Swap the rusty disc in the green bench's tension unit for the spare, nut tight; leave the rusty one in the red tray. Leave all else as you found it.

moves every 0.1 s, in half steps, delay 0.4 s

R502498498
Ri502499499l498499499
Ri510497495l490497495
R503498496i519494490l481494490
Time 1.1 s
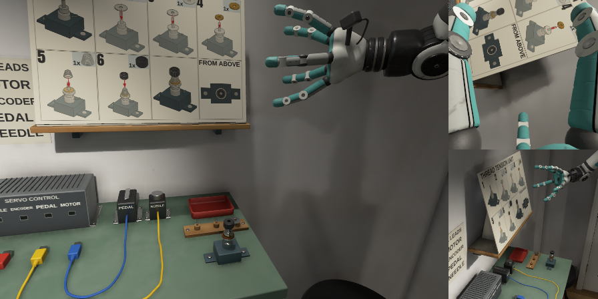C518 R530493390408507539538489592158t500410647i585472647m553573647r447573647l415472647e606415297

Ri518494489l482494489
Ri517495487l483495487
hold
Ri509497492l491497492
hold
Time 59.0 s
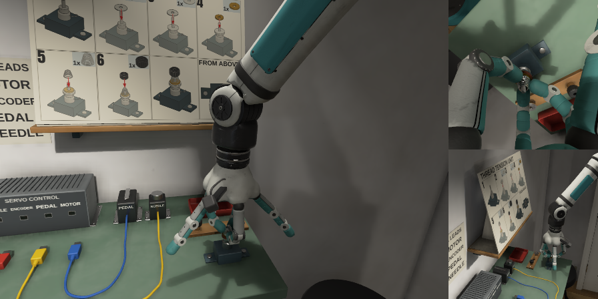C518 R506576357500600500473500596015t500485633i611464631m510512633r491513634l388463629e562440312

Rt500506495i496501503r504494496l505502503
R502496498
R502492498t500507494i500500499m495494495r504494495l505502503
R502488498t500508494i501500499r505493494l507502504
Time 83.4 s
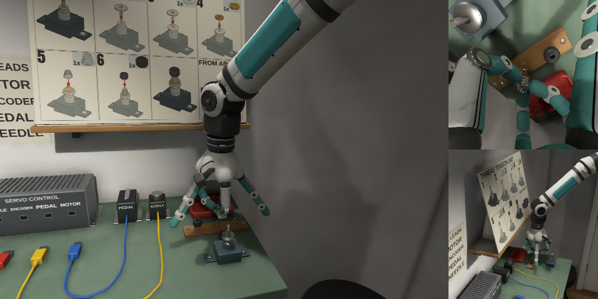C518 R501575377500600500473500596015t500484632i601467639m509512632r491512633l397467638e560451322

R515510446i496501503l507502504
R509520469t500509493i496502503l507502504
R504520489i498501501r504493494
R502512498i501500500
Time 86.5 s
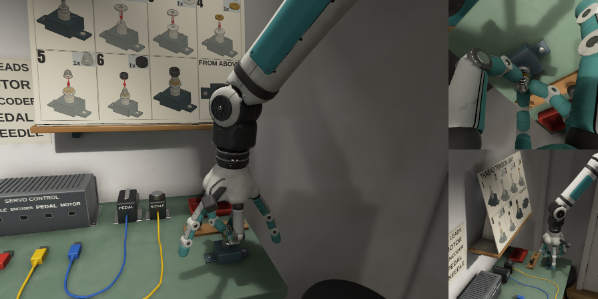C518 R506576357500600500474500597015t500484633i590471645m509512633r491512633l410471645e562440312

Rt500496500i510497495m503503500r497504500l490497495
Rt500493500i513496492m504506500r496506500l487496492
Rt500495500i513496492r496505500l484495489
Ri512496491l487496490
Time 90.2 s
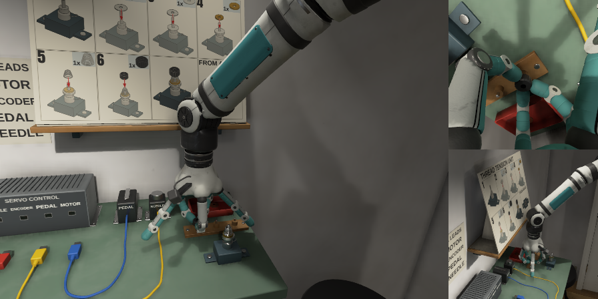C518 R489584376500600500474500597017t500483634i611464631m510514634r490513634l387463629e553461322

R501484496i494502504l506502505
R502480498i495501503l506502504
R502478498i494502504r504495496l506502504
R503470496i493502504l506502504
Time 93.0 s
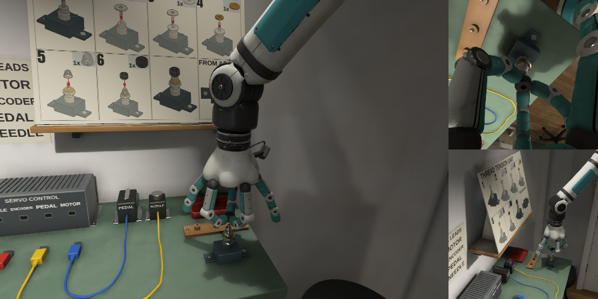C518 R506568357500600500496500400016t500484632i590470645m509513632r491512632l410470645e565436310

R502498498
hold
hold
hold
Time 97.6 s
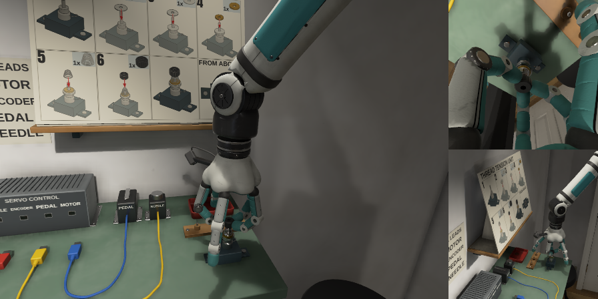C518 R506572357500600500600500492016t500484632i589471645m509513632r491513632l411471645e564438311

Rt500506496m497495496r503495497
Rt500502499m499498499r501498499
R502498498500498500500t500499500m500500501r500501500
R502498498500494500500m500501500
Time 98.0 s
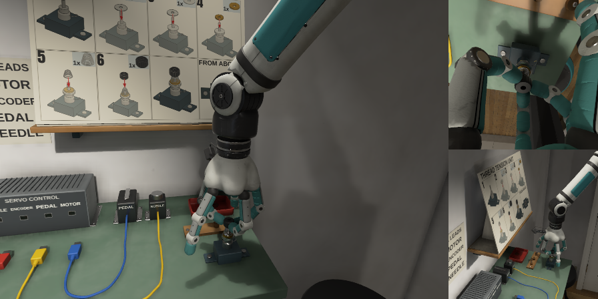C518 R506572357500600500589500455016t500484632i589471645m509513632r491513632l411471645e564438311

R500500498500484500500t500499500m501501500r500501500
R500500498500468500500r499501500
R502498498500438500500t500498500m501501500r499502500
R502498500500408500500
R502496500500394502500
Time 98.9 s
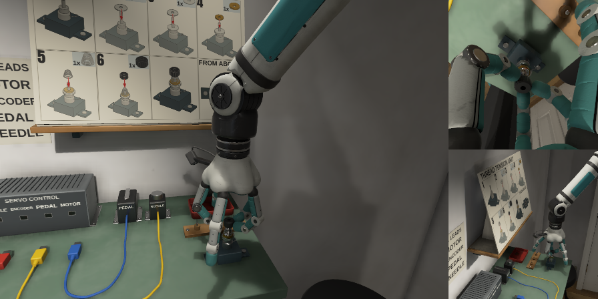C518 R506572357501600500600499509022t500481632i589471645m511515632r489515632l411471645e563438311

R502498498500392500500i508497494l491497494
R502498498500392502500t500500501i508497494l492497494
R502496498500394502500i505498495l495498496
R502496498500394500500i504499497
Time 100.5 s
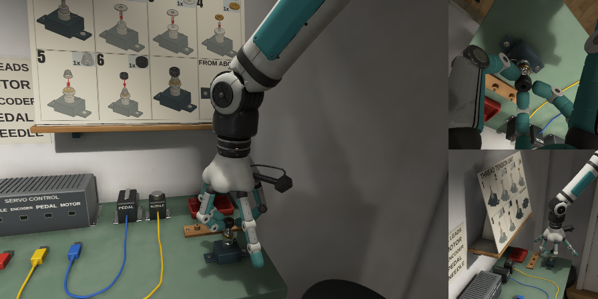C518 R506571357500600500401500485023t500480633i612464630m512516633r488516633l387463629e564438310

R502498498500392502500
R504498499500394500500
R502498498502394500500
R500498498500392502500
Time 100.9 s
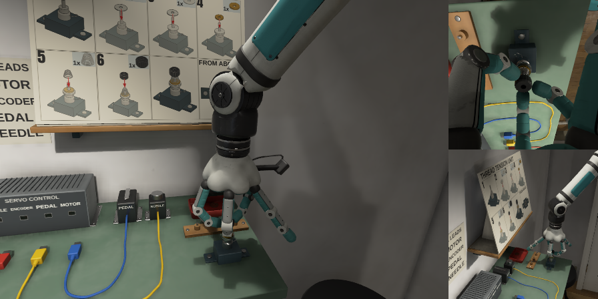C518 R506571357500600500442500419023t500480633i612463630m512516633r488516633l387463629e564438311

R502496498500392502500
R502498498500412500500
R502498498500454500500
hold
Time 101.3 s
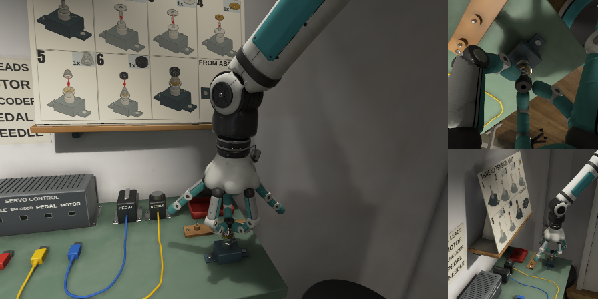C518 R506571357500600500518500402023t500480633i612463630m512516633r488516633l387463629e564438310

hold
hold
Rt500503500i501500499m498498500r502498500
R502498498502504500500t500505500m497496500r503496500
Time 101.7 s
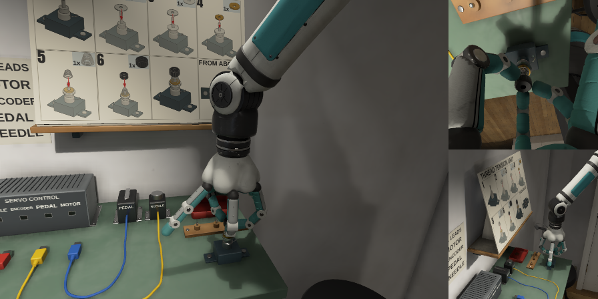C518 R506571357500600500563499423023t500480633i612463630m512516633r488516633l387463629e564438311

R502498498502516500500t500505500r503496500
R500498498500534500500t500500499m497496500r501500500
R500498498500564500500t500502497m499499498r501498498
R502498498500592500500t500505496i499500501m497497496r502496496l504501503
R500498498500606500500t500507495i496501504m496496495r503495495l506502505
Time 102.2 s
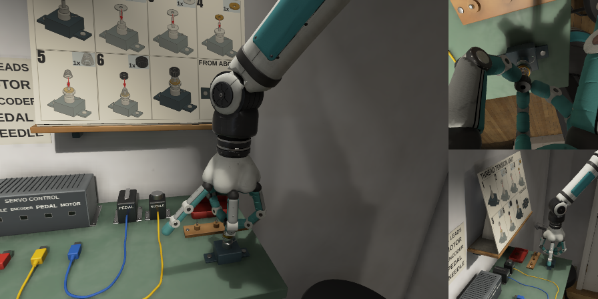C518 R506571357500600500561500421018t500483633i611464631m510514633r490514633l387463629e564438310

R500498498500608500500i493502505r503495496l506502505
R500498498500608500500t500506496i493502506l506502505
R500496498500606500500i494502505l506502505
R502496498500606500500i494502504l506502504
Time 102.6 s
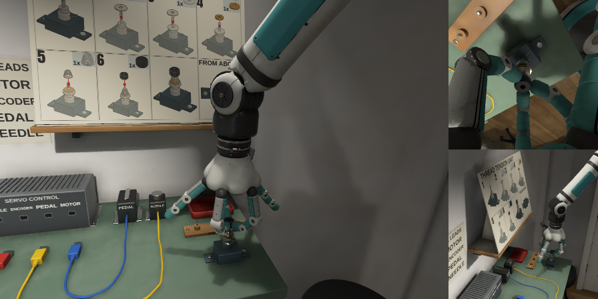C518 R506571357500600500512500401017t500484632i610464632m510513632r490514632l390464631e564438310

R502496498500608500500i496502503l506502504
R500496498500608498500l506502504
R500496498500608498500i497501502m497496497r503495497l507502504
R500498498500608500500i497501501l507502504
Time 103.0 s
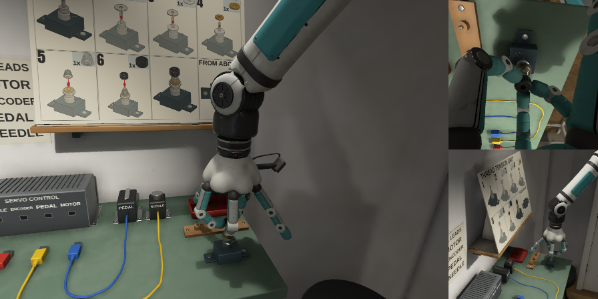C518 R506571357500600500437500422016t500484632i602467638m510513632r490513632l397466637e564438311

R502498498500608500500
R502496498500606500500i498501501l504502502
R502498498500606500500i495501503
R502498498500608500500
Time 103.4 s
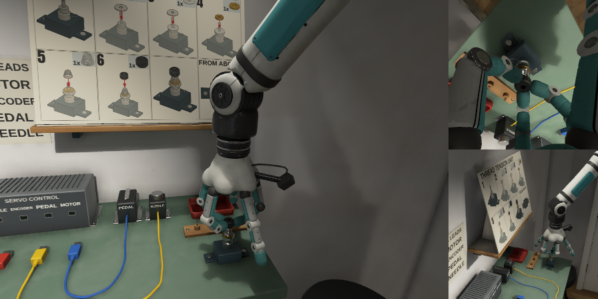C518 R506571357500600500400500491016t500484632i598468641m510513632r490513632l405469642e564438310

R502498498500608500500
R502498498500608500500
R502498498500608500500
R502496498500606500500
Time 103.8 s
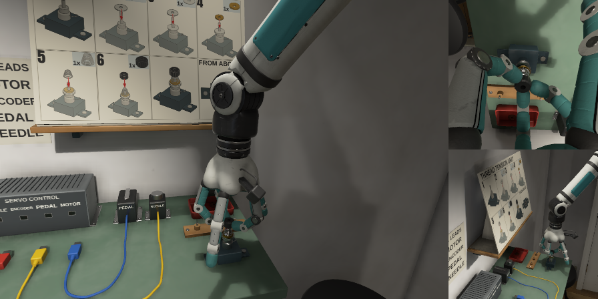C518 R506571357500600500424500565016t500484632i593470643m510513632r490513632l409471645e564438310

R502496498500606500500
R502498498500608500500
R502498498500608498500
R502498498500608498500
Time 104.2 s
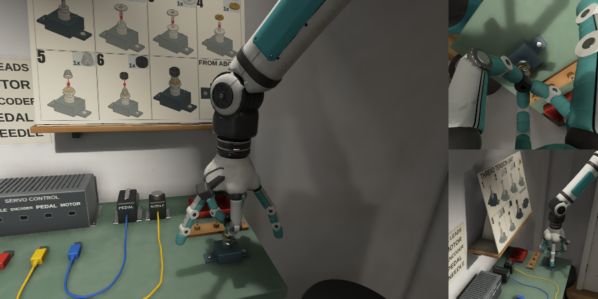C518 R506571357500600500494500600016t500484632i591470645m510513632r490513632l410471645e564438310

R502498498500608500500
R502496498502608500500
R502496498502606500500
R503498496500606500500
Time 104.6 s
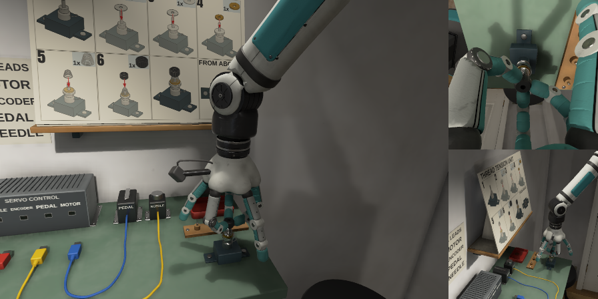C518 R506571357501600500567500574016t500484632i591470645m510513632r490513632l410471645e564438311

R503498496500608500500
R502498498500588500500
R502496498500546500500
hold
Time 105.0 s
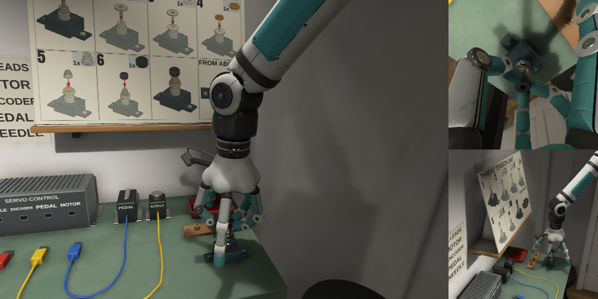C518 R506571357500600500600500503016t500484632i591470645m510513632r490513632l410471645e564438310

hold
Rt500504497m497497497r502496497l501500500
Rt500502499m499499499r501498499
R500498498500496500500t500499500m501500500r500501500l499500500
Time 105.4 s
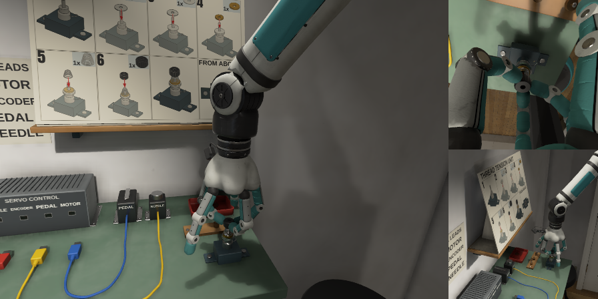C518 R506571357500600500589500454016t500484632i591470645m510513632r490513632l410471645e564438311

R500498498500494500500m501501500l499500500
R501498496502484500500t500499500r499501500
R502498498502468500500t500499500m500501500
R502498498500438500500t500498500m501502500r499502500
R502498498500410500500t500498499
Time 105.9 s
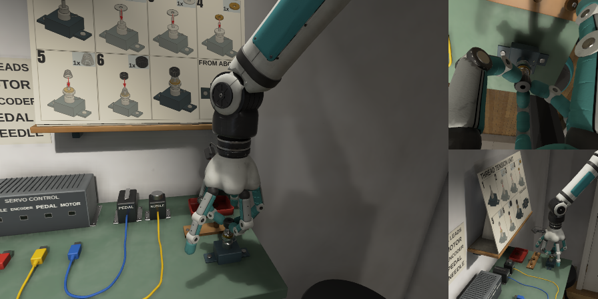C518 R506571357500600500589500455018t500483633i591470645m510513632r490514633l410471645e564438311

R502498498500396500500i503499499r499501500l497499499
R502498498500392500500t500499500i512496493l488496493
R500498498500392502500i511497493l487495492
R500498498498392502500i514496489l488496492
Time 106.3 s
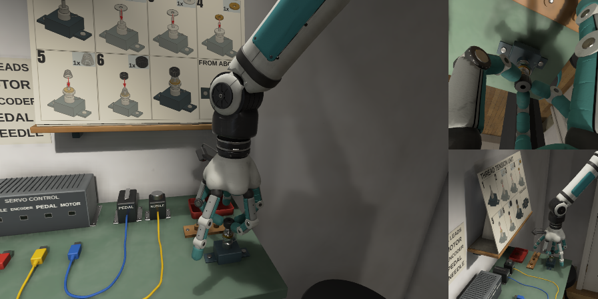C518 R506571357500600500598500480021t500482633i591470645m511515633r489515633l409471645e564438310

R502498498500392500500i510497492l489496492
R502498498500394500500l492497493
R502498498500394500500i507498494l495498495
R502498498500392500500l496499496
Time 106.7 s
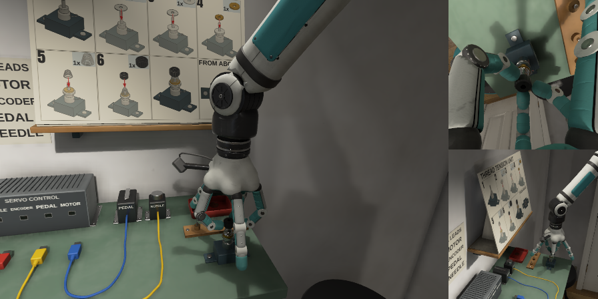C518 R506571357500600500583500555024t500480632i600467640m512516633r488516633l400468640e564438310

R502498498500392500500i503499497
R500496498500392500500
R500496498500392502500i503499497
R502498498500394502500
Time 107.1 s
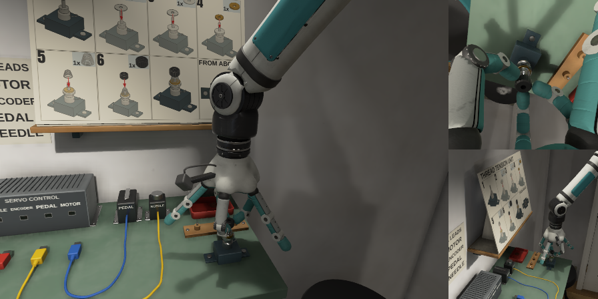C518 R506571357500600500518500598024t500480632i609464632m512516633r488516633l391464633e564438310

R502498498500394500500
R502498498500392500500
R500498498500392500500
R502498498500394500500
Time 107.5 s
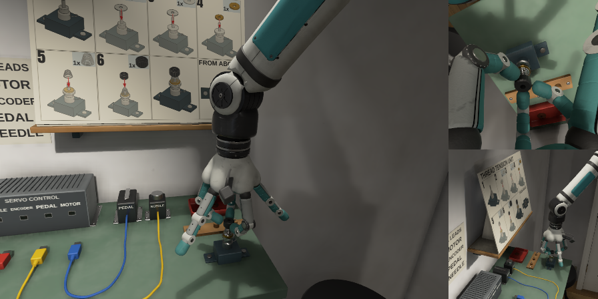C518 R506571357500600500442500581024t500480633i610464631m512516633r488516633l391465632e564438310

R502498498500392500500
R502498498500392500500
R502498498500394500500
R502498498500394500500
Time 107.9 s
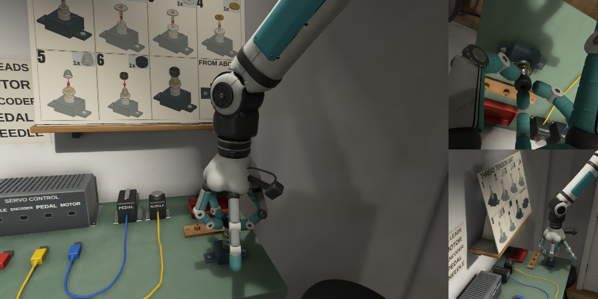C518 R506571357500600500401500515024t500480633i612464630m512516633r488516633l390465632e564438310

R502498498500392502500
R500498498500392502500
R502498498500392500500
R502498498502392500500
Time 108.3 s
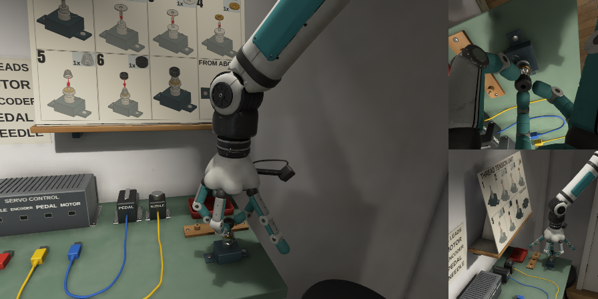C518 R506571357500600500420500440024t500480633i612464630m512516633r488516633l390465632e564438311

R502498498500394502500
R500498498500394500500
R500498498500412500500
R502498498500454500500
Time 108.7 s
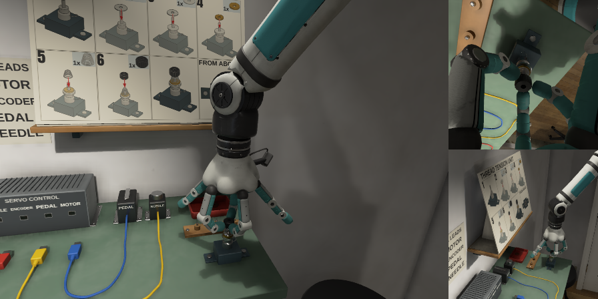C518 R506571357500600500488500401024t500480633i612464630m512516633r488516633l390465632e564438311

hold
R502498498
hold
Rt500503500i501499499m498497500r502497500
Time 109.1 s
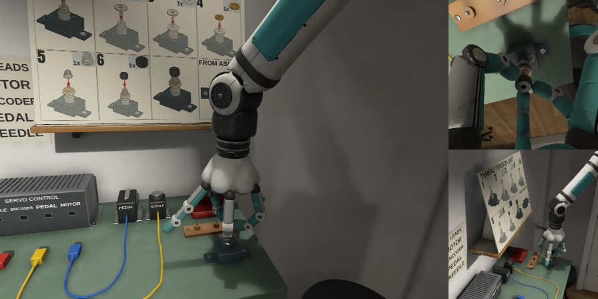C518 R506571357500600500559500419024t500480633i612464630m512516633r488516633l390465632e563438310

Rt500505500m497496500r503496500
R502498498500508500500t500505500m497496500r503496500
R502498498500522500500i501500499m500500499r501500500
R502498498500546500500t500502498m499498498r502498498l497499497
R502498498500576500500t500504496i497501502m497496496r503496496l500499500
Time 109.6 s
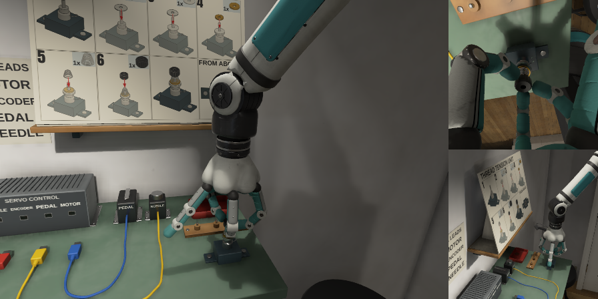C518 R506571357500600500563500422023t500481633i612464630m511516633r488516633l390465632e564438311

R502498498500598500500t500505495i494502505m496495496r504494495l503501503
R502498498502606500500i493502506l506502505
R502498498502608500500t500505496i495502504l507502505
R500496498500608500500t500505497i497501502m496496497l506502504
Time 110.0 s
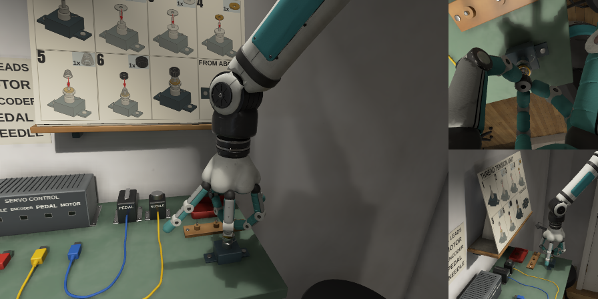C518 R506571357500600500548499412018t500484633i612464630m511514633r490514634l390465632e564438311

R500496498500608500500l505502503
R502496498500606500500i497501502l506502504
R502496498500606500500i496501503l507502504
R502498498500608500500l507502504
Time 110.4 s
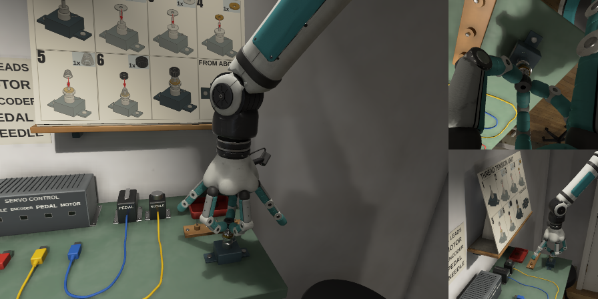C518 R506572357500600500474500403016t500484632i603466638m510513632r490513632l396466637e564438310

R502498498500608500500
R502496498500608500500i501500499l504501502
R502496498500608500500
R500498498500608500500
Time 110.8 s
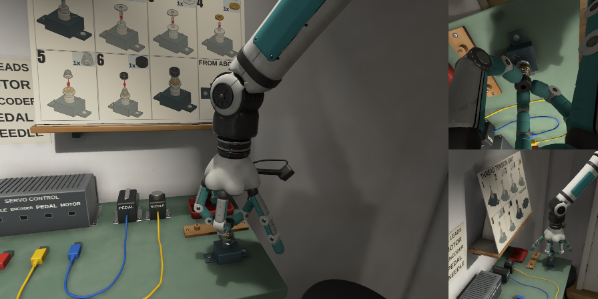C518 R506572357500600500413500451016t500484632i599468640m510513632r490513632l403469642e564438311

R500498498500606500500l502501501
R502496498500606500500
R502496498500608500500
R502498498500608500500
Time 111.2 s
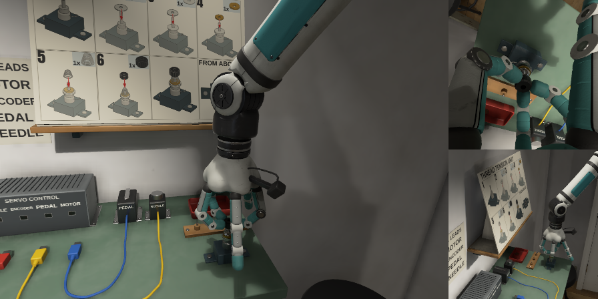C518 R506572357500600500404500529016t500484632i596469642m510513632r490513632l409470644e564438310

R502498498500608500500
R502496498500608500500
R502498498500608500500
R500498498500606500500
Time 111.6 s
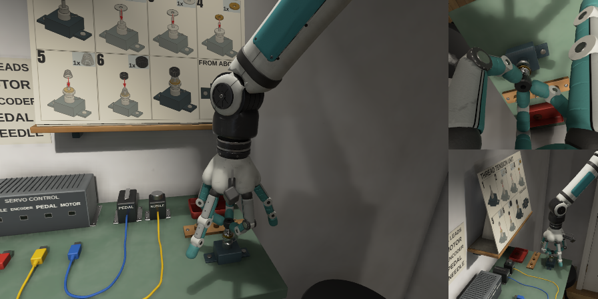C518 R506572357500600500454500589016t500484632i595469643m510513632r490513632l410471645e564438310

R500496498500606500500
R502496498500608500500
R502498498500608500500
R502498498500608498500
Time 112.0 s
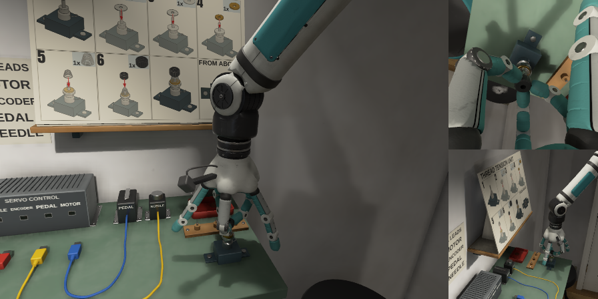C518 R506572357500600500532500595016t500484632i595469643m510513632r490513632l410471645e564438311

R502496498500608498500
R500498498500606500500
R500498498502604500500
R502496498502572500500
